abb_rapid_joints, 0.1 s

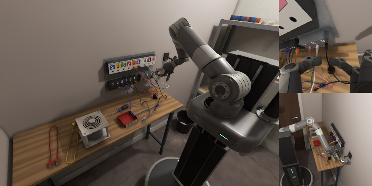R joints 94 62 -45 92 -57 -85 -149, -174 -641 1027, 39 -56 -73, -87 2 -48, 18, tips 0 -22 157, 30 120 161, 0 19 160, -30 125 156. Torso joints 919. Base. Camera 655 162 1562, -52 -66 -55, -81 58 7
MoveAbsJ [94.0,62.1,-45.3,91.7,-57.4,-84.7,-148.6], vmax, fine, tool0;
g_MoveTo 17.7;
Set_thumb [0.0,-21.7,157.0];
Set_index [30.3,120.2,161.0];
Set_middle [0.0,19.3,159.8];
Set_ring [-30.3,124.9,156.4];
Set_torso [918.9];
Set_base [0.0,0.0,0.0];

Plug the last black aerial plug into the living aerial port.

MoveAbsJ [94.1,61.0,-45.7,93.2,-57.9,-85.7,-149.0], vmax, fine, tool0;
g_MoveTo 18.7;
Set_thumb [0.0,-21.7,157.1];
Set_index [30.3,125.0,157.2];
Set_middle [0.0,20.0,160.2];
Set_ring [-30.3,124.7,156.7];
